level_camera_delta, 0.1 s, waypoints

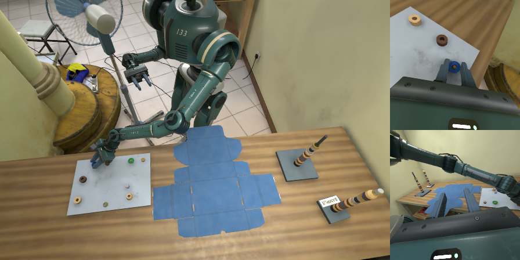R -233 724 719, 52 0 -86, -86 -1 -52, 42. L -473 935 406, -66 64 -39, -51 -1 86, 27. Base. Camera 967, 1 84 54, 100 -1 0

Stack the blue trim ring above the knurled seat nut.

R501500500500501500500 L502477499500500500495 B500500500
